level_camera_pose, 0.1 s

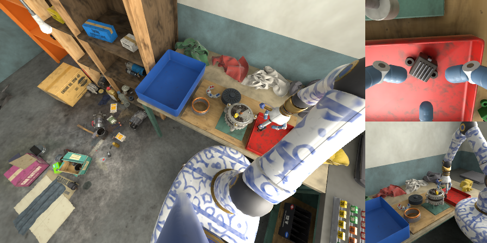R 457 704 294, -3 100 -1, 88 4 47, 51, tips 0 -33 134, 29 16 134, -29 17 134. Base. Camera 771, 0 92 40, 100 0 0
R614676324497600499588504547051t500500500i500500500m500500500 B500500500

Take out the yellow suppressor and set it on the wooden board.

R610662324498600499581503558037t500508498i493496498m508496498
